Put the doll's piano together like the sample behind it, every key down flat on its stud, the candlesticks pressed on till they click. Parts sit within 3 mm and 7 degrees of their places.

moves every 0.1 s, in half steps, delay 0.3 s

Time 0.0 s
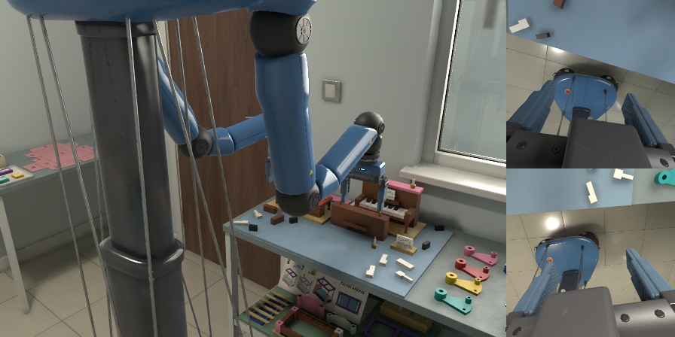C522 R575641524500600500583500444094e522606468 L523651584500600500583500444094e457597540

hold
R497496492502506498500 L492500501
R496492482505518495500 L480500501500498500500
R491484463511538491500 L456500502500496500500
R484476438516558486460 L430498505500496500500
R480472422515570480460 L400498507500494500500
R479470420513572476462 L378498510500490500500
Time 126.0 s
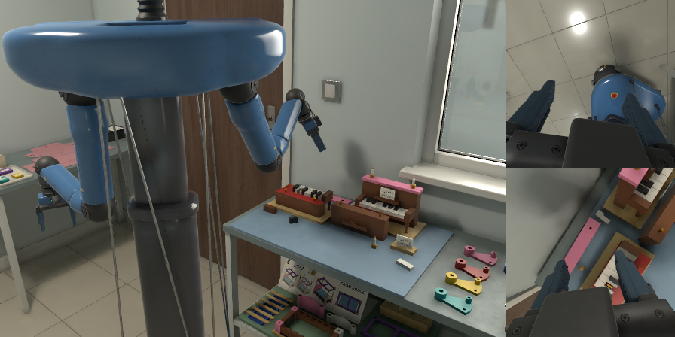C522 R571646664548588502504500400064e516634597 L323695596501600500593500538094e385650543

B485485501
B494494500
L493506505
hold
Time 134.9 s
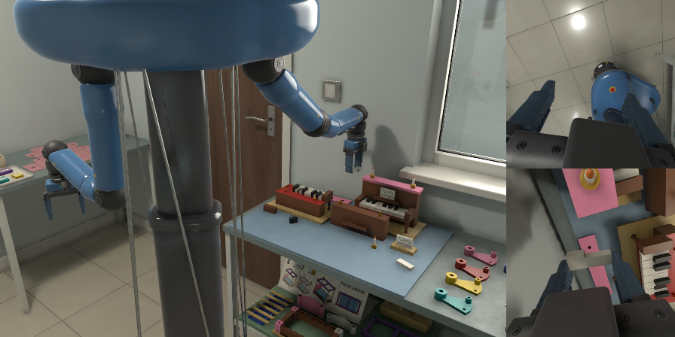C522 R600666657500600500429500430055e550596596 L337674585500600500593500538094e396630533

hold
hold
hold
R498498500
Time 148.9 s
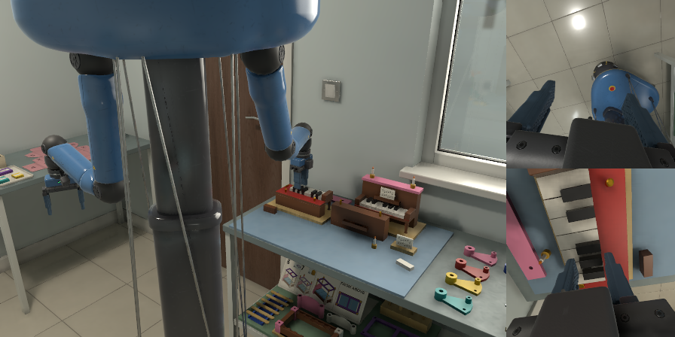C522 R548683656500600500437500422038e520617581 L337672585500600500593500538094e396628533

R544500387498468500500
R552500376498464500500
R558500373500462500500
R562502373500462498500
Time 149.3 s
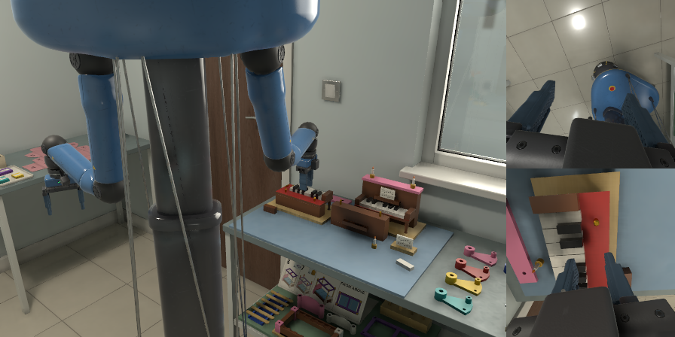C522 R553681640500600501450501413038e518624565 L337672585500600500593500538094e396628533

R568502374498462498500
R573500377498460498500
R577500381498460500500
R581502382498462500500
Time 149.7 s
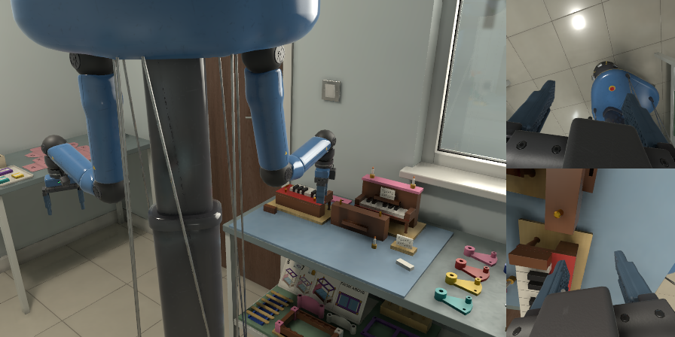C522 R568681608500600501481501402064e513627550 L337672584500600500593500538094e396628533

R588502386498462498500
R592502387498462498500
R595504391498462498500
R597512394500462498500
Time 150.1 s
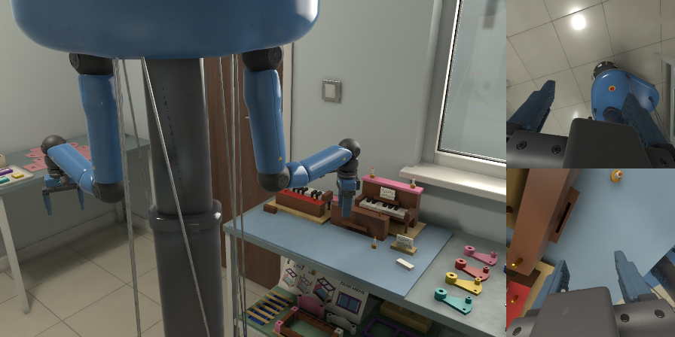C522 R583681586499600501507501400064e514627546 L337672585500600500593500538094e396628533

R598528402500464498500
R593542411498466498500
R579550427498472498500
R562552447498478498500
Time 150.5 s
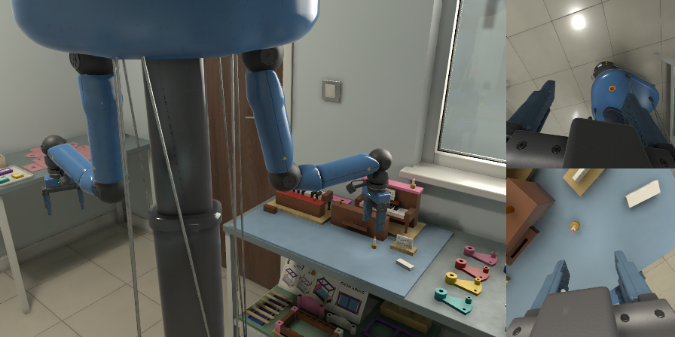C522 R603684562500600501535501406064e527625545 L337672585500600500593500538094e396628533

R540552466498486498500
R524550483498494498500
R511540494500498500500
R504524499
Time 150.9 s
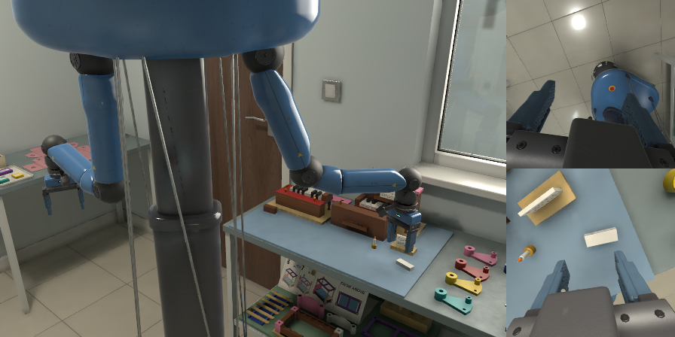C522 R618695548500600501552501415064e540621543 L337672584500600500593500538094e396628533

R502512500
R500504500
hold
hold
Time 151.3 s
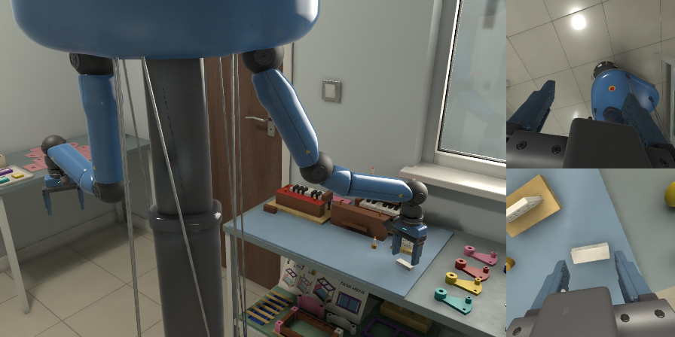C522 R620702547499600501554501416064e544619543 L337672585500600500593500538094e396628533

R498504500
R498512500
R498520500
R500522500
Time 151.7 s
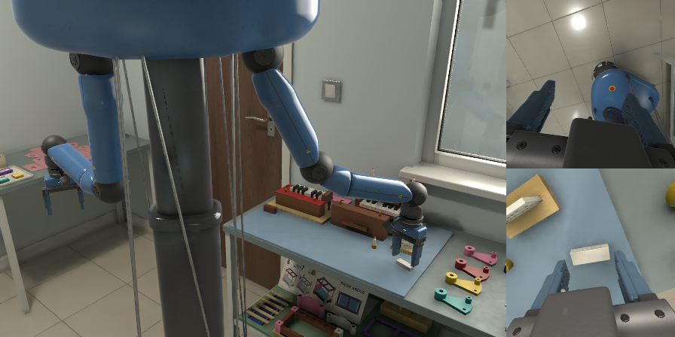C522 R620703547500600501554501416064e544619543 L337672585500600500593500538094e396628533

R500520500
R500512500
R500504500
hold
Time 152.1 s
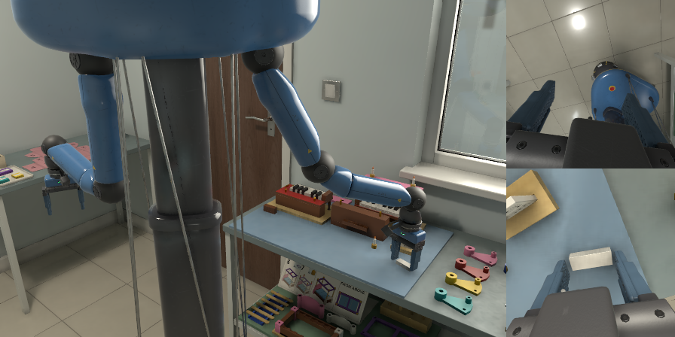C522 R619707547499600501554501416064e546618543 L337672585500600500593500538094e396628533

hold
R500500500500498500484
hold
hold
hold
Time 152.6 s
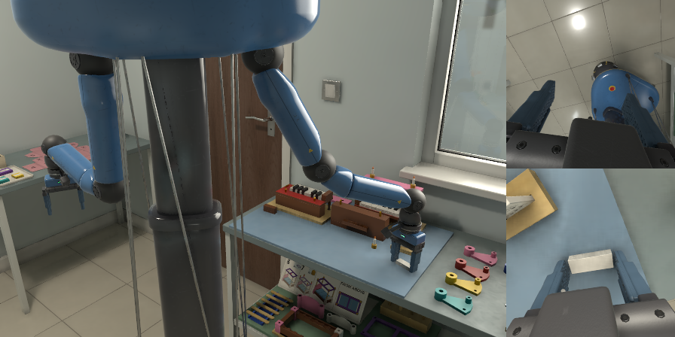C522 R619708547500600501554501416064e546618543 L337672585500600500593500538094e396628533

R500500500
hold
hold
hold
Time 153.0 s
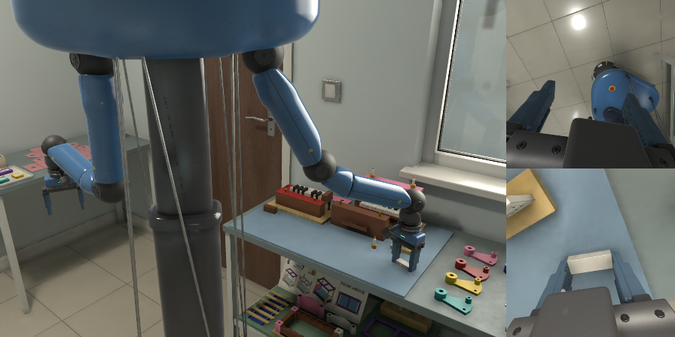C522 R619708547500600501555501416055e546618543 L337672585500600500593500538094e396628533

R500490500
R496478503500502500500
R490460513500506500500
R481448527500508500500
R470442544500512500500
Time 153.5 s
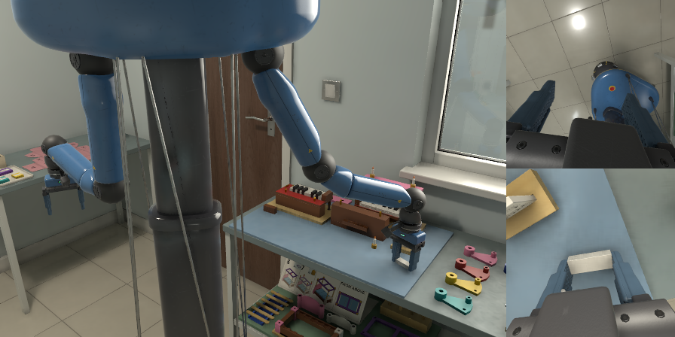C522 R619705547500600501553501416055e545619543 L337672585500600500593500538094e396628533

R459440560500518500500
R448440577500524500500
R438442593500528502500
R429450604500530502500
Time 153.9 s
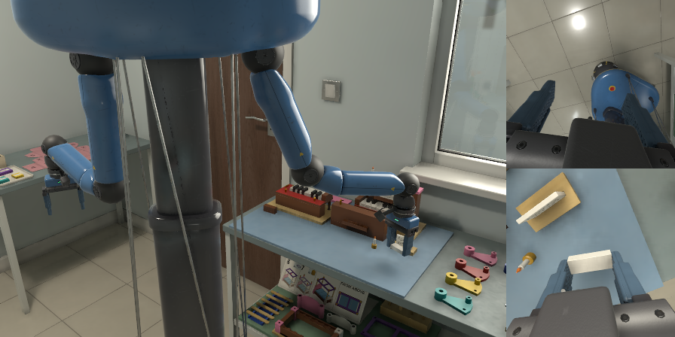C522 R613694556501600500546500411055e535623545 L337672585500600500593500538094e396628533

R426458611500532502500
R424466611502534502500
R424472613502534502500
R424476613500534502500
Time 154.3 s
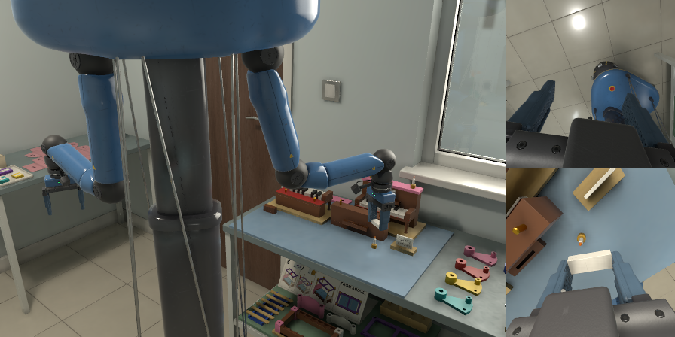C522 R597681581501600500522500402055e524625549 L337672585500600500593500538094e396628533

R424476613500534500500
R424476615502534500500
R424476613502534502500
R424476613502534502500
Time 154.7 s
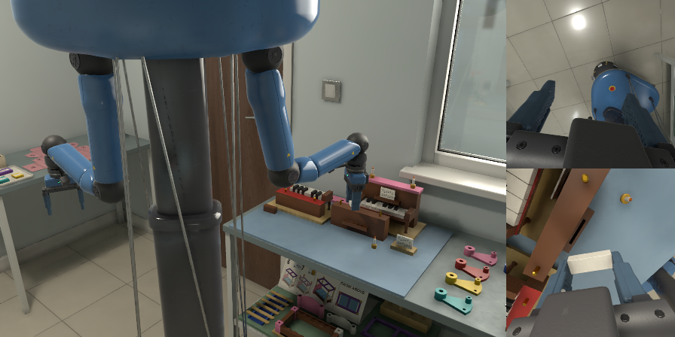C522 R582676602501600499500499400055e520626553 L337672585500600500593500538094e396628533

R422476615502532502500
R422482615500532502500
R424490613500534502500
R426508613502534500500
